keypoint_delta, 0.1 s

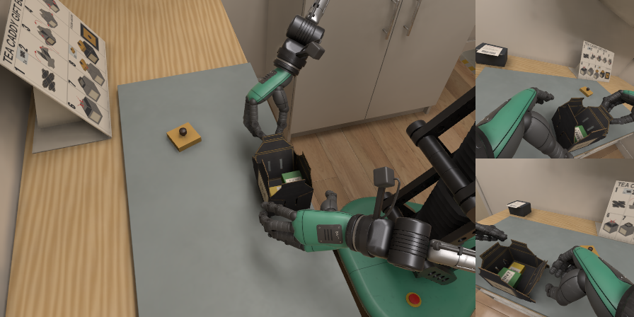R 57 644 598, 13 86 -49, -97 1 -24, 20, tips 15 27 124, 21 61 124, 4 62 125, -12 64 121, -28 66 109. L 99 636 415, -19 57 80, 97 -1 24, 96, tips 15 18 120, 21 -107 124, 4 -112 122, -13 -113 119, -28 -107 100. Base. Camera 742, -1 77 63, 100 2 0

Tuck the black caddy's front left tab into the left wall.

R500500500493500498507500502t500508499i500497500m500499500r500501500l500500500 L497516524t500498501i500499499m500502501r500503501l500500500
